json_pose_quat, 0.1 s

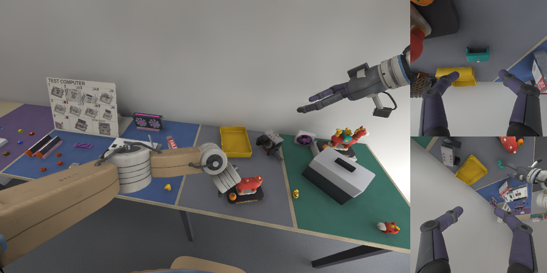R 527 -204 406, 38 55 -74, -81 58 1, 60, tips 0 -38 146, 0 38 147. L 487 24 85, 64 10 -76, -16 99 0, 76, tips 0 47 146, 0 -46 147. Base. Camera 98 12 659, 69 13 -71, 18 -98 0
{"right": {"position": [0.527, -0.204, 0.406], "rotation": [0.316, -0.424, 0.832, 0.169], "gripper": 0.060, "thumb": [0.000, -0.038, 0.146], "index": [0.000, 0.038, 0.147]}, "left": {"position": [0.487, 0.024, 0.085], "rotation": [0.342, -0.075, 0.936, 0.025], "gripper": 0.076, "thumb": [0.000, 0.047, 0.146], "index": [0.000, -0.046, 0.147]}, "base": [0.000, 0.000, 0.000]}

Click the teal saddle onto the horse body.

{"right": {"thumb": [0.000, -0.039, 0.146]}, "left": {"position": [0.488, 0.023, 0.078], "rotation": [0.342, -0.075, 0.936, 0.026]}}
